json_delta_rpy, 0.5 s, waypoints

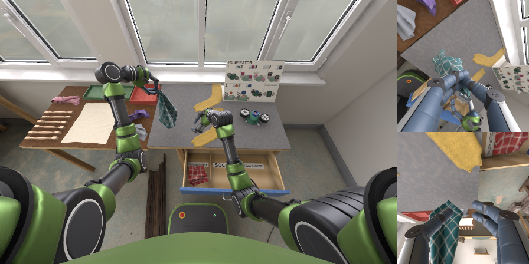R 576 20 932, 10 56 -82, -99 8 -7, 34, tips 0 -26 145, 12 25 147, -12 25 147. L 676 222 1107, 32 -27 -91, 65 -63 42, 0, tips 0 3 144, 12 2 146, -12 -3 147. Base. Head 0 57. Camera 104 1 1601, 54 0 -84, 0 -100 0

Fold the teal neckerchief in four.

{"right": {"position": {"x": -0.1, "y": -0.1, "z": 0.1}, "thumb": {"thumb_x": 0.0, "thumb_y": -0.6, "thumb_z": 0.0}, "index": {"index_x": 0.0, "index_y": 0.6, "index_z": 0.0}, "middle": {"middle_x": 0.0, "middle_y": 0.8, "middle_z": 0.2}}, "left": {"position": {"x": 24.5, "y": -1.8, "z": 9.0}, "rotation": {"roll": 8.8, "pitch": -6.3, "yaw": -7.6}, "thumb": {"thumb_x": 0.0, "thumb_y": -23.5, "thumb_z": -14.7}, "index": {"index_x": 0.0, "index_y": 18.4, "index_z": -11.2}, "middle": {"middle_x": 0.0, "middle_y": 22.9, "middle_z": -13.4}}, "base": {"forward": 0.1, "left": 0.2, "turn_left": 0.0}}
